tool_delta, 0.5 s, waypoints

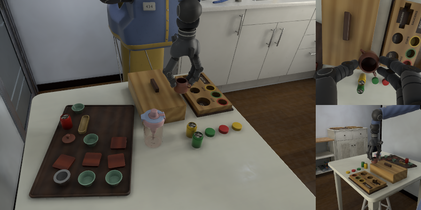R 109 480 759, 1 100 0, 91 -1 41, 49, tips 0 -36 176, 15 36 178, -15 34 178. Camera 636, 2 62 78, 100 -3 0

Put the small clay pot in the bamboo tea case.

R490590527500500558485t500509498i500491499m500494498
